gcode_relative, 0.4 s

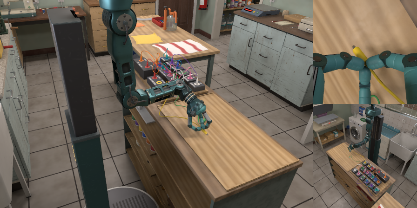R 428 -132 934, 18 -42 -89, -35 82 -45, 5, tips 0 -10 135, 10 6 136, -9 5 136. Base. Camera -186 -933 1717, 35 76 -54, 91 -40 1

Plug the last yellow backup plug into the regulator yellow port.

G91 G1 X-3.4 Y16.0 Z27.3 A2.5 B-6.3 C-4.5 S0.0
M100 (thumb) 0.0 7.3 -5.0
M100 (index) -8.1 -5.1 -7.6
M100 (middle) 8.1 -5.1 -7.5
